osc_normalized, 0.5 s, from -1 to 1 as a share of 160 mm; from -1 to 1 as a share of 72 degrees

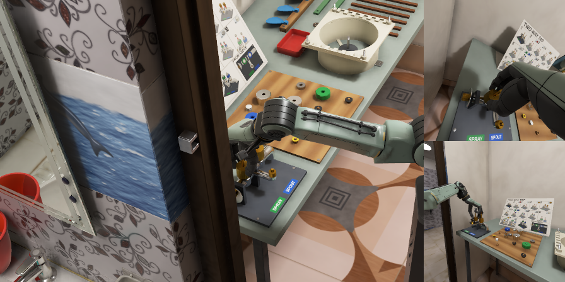R 117 515 102, 0 0 -100, 70 71 0, 25, tips 19 35 148, 30 79 150, 7 79 149, -13 52 68. Camera -1084 283 1347, 71 18 -68, 15 -98 -10

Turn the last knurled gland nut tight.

[0.000, 0.000, 0.000, -0.001, 0.004, -0.146, 0.82, 0.000, 0.000, 0.000, 0.000, 0.000, 0.000, 0.000, 0.000, 0.000, 0.000, 0.000, 0.000]
